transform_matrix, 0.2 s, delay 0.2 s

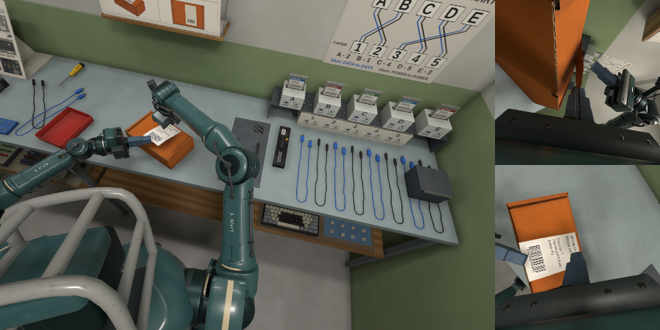R 587 70 128, 33 20 -92, 84 -50 19, 0. L 512 143 98, 41 -90 -10, 10 -6 99, 0. Base. Camera 48 -211 779, 52 -2 -86, 10 -99 8
right matrix: 0.423 0.843 0.333 0.587 0.840 -0.503 0.205 0.070 0.340 0.193 -0.920 0.128; gripper: 0.000
left matrix: 0.905 0.103 0.414 0.512 0.421 -0.064 -0.905 0.143 -0.067 0.993 -0.101 0.098; gripper: 0.000
base: 0.000 0.000 0.000

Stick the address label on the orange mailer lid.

right matrix: 0.422 0.841 0.338 0.598 0.839 -0.503 0.205 0.088 0.343 0.197 -0.919 0.090; gripper: 0.001
left matrix: 0.904 0.105 0.414 0.511 0.422 -0.064 -0.904 0.145 -0.069 0.992 -0.102 0.088
